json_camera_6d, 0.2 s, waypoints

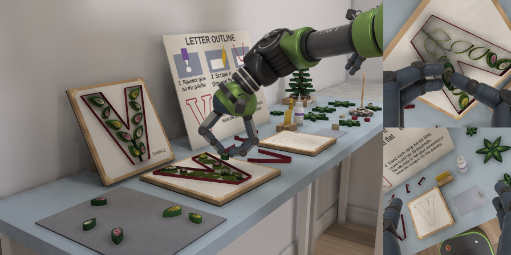R 387 -175 1192, -46 65 60, 84 10 54, 126, tips 0 -75 146, 12 74 147, -12 74 147. L 71 57 918, -16 97 17, -99 -16 2, 7, tips 0 13 130, 12 -12 131, -12 -11 131. Base. Camera 330, -1 -97 -24
{"right": {"position": [0.387, -0.175, 1.192], "rotation": [-0.292, -0.749, 0.595, 0.836, 0.103, 0.539], "gripper": 0.126, "thumb": [0.000, -0.075, 0.146], "index": [0.012, 0.074, 0.147], "middle": [-0.012, 0.074, 0.147]}, "left": {"position": [0.071, 0.057, 0.918], "rotation": [-0.045, 0.163, -0.986, -0.987, -0.161, 0.019], "gripper": 0.007, "thumb": [0.000, 0.013, 0.130], "index": [0.012, -0.012, 0.131], "middle": [-0.012, -0.011, 0.131]}, "base": [0.000, 0.000, 0.000]}

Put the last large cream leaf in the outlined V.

{"right": {"position": [0.387, -0.175, 1.192], "rotation": [-0.291, -0.749, 0.595, 0.836, 0.103, 0.539], "gripper": 0.126, "thumb": [0.000, -0.075, 0.146], "index": [0.012, 0.074, 0.147], "middle": [-0.012, 0.074, 0.147]}, "left": {"position": [0.073, 0.064, 0.920], "rotation": [-0.042, 0.147, -0.988, -0.994, -0.107, 0.026], "gripper": 0.000, "thumb": [0.000, 0.010, 0.128], "index": [0.012, -0.009, 0.129], "middle": [-0.012, -0.009, 0.130]}, "base": [0.000, 0.000, 0.000]}
